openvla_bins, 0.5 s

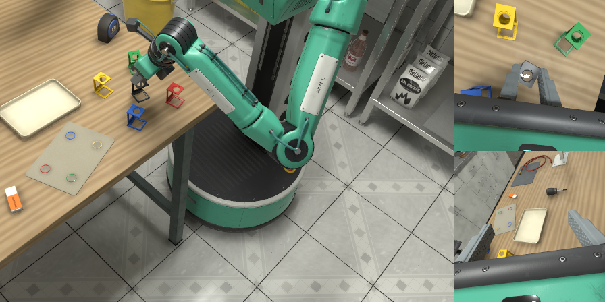R -447 -435 1125, -26 93 -27, -94 -18 29, 110. L -218 -190 1208, -52 27 81, 55 -62 56, 27. Camera 938, 12 -60 -79

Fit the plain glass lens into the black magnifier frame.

128 128 128 128 128 128 255 157 98 66 128 128 128 63
